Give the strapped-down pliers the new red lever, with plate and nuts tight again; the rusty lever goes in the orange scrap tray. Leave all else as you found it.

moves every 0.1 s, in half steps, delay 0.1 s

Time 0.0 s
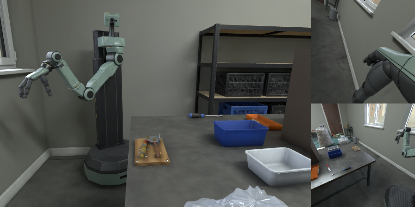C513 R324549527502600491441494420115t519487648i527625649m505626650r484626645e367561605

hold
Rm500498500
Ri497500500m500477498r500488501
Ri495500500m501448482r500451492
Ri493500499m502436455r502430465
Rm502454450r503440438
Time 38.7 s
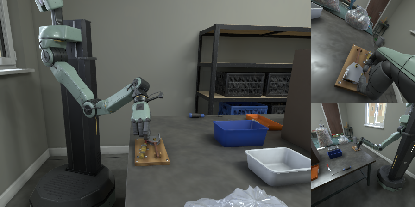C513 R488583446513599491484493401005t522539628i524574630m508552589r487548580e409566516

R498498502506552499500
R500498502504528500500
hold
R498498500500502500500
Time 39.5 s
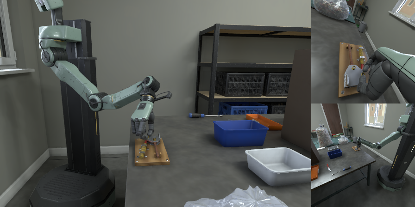C513 R488583446512599491453498412005t522539628i524574630m508552589r487548580e418556514

R500500500500496500500
R500500500500496500500t500504500i501496500
R500500500500492502500t500499500i500499500
R500500498496474502500t501505497i501494497m500500498r500500498
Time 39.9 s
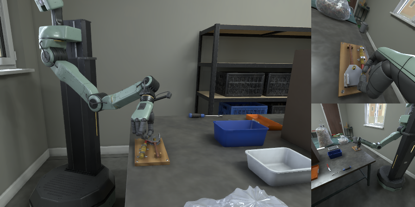C513 R488583446512599491455498411000t522543629i524570630m508552589r487548580e418557514

R500500498494454503500t502512493i502488493m500500496r500500496
R498500498493438505500t502516491i503485491
R500500498491426507500t502514493i503487493m500500496r500500496
R500498498491422507500m500500496r500500497
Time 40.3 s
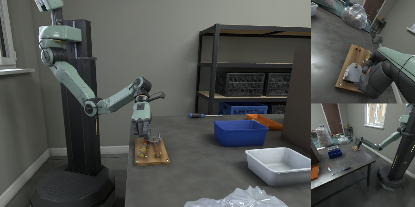C513 R488583446512599491493492401000t522544627i525568629m508552586r487548576e411565515

R502498498491422505500t502513494m500500496r500500497
R502500498491424505500t502511495i499489494m500500496r500501497
R502500498491428505500t502510495i498491495m500500496r500501497
R502500498491428505500t502508496i499492496r500501497
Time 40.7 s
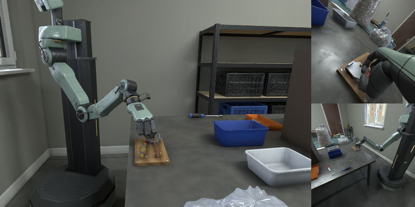C513 R488582445512599491544487411000t522544628i527568630m508553581r487549573e401573514

R502502498493428505500i501493496m500500497r500501497
R502502498493430507500t502507497i501494497m500501497r500501497
R504502500493428507500t502506497r500501498
R504502500493428507500i501495497m500501499r500502499
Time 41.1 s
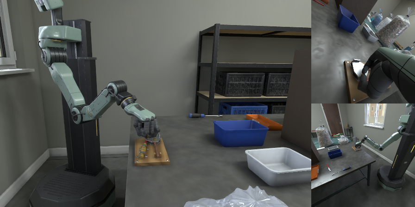C513 R489582445511599491588485454000t522544628i525568630m508553576r487550568e396573508

R504502500493428505500t502506497
R502502502493426507500i501496498
R502502502493424507500
R504502502493424507500t501508496i501495497
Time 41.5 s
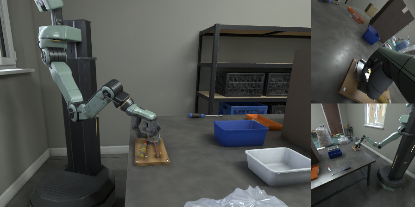C513 R489582445512599490599489509000t522543628i525568630m508554576r487552568e397567498

R502502502493424507500i501494497
R502500504493430507500t501509496
R502500504493438507500t501510496i501493497
R502500504493442507500t502510496
